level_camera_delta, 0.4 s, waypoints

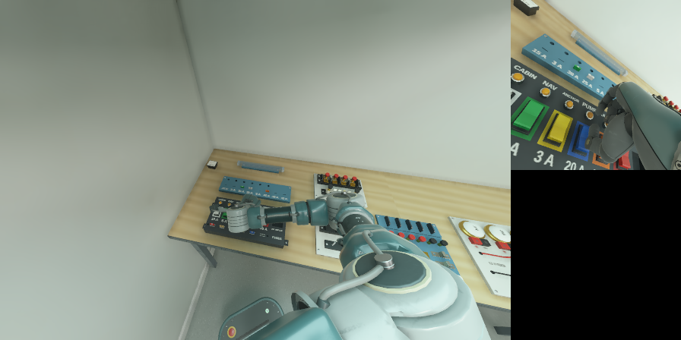R -34 695 368, 3 99 12, 28 -12 95, 7, tips 17 31 106, 18 63 108, 6 44 72, -10 40 66, -21 39 59. Base. Camera 751, 0 75 66, 100 0 0

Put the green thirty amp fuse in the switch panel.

R469508638500501500501t500500500i499499501m500500503r500500500l500500500 B500500500
